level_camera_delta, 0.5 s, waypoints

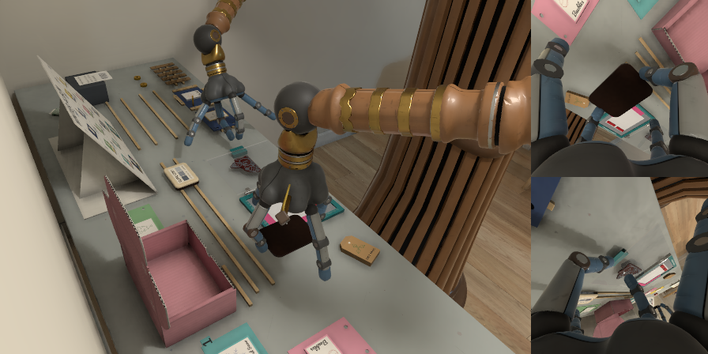R -72 684 1070, 29 85 -45, 46 -53 -71, 34, tips 0 -27 179, 146 0 158, 0 27 179, -146 0 157. L 64 605 588, 0 100 0, -84 0 -54, 99, tips 0 59 178, 116 0 177, 0 -60 179, -116 0 177. Base. Camera 744, 2 62 78, 100 -3 0

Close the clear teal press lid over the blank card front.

R500500500500500500501i500500500m500500500r500500500 L530475378500500500485t500479494i500500500m500532491r500500500 B500500500
